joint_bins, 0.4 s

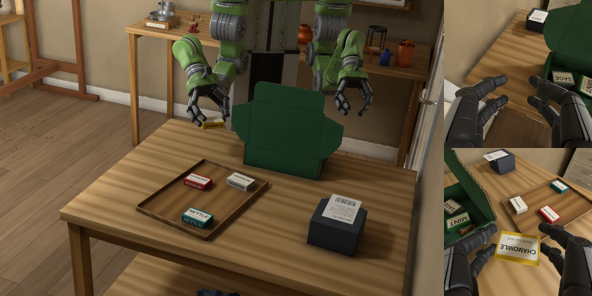R joints 33 -24 84 78 82 -124 100, 535 -311 139, 73 26 -64, 35 -94 1, 63, tips 18 -39 146, 18 39 147, -18 41 146, -18 -42 147. L joints -5 -35 90 89 43 -116 126, 539 140 163, 75 -13 -65, -17 -98 0, 31, tips 18 23 147, 18 -24 147, -18 -24 147, -18 24 147. Torso joints 556. Base. Camera 1992 -539 808, -87 16 -46, 15 99 5

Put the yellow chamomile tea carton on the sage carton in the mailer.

110 105 154 140 179 86 153 127 128 128 128 128 128 128 128 127 129 128 130 127 128 129 129 127 129 127 129 63 128 128 128 128 128 128 128 128 128 128 128 128 126 128 128 128
